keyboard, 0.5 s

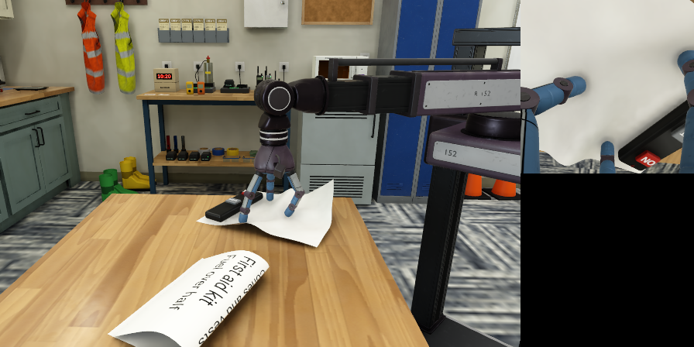R 33 342 792, 2 100 -1, -91 2 42, 114, tips 0 -33 146, 71 41 147, -70 41 147. Camera 1260, 0 31 95, 100 -1 0

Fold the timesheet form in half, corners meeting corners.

> d2 w1 i1 j1 x1
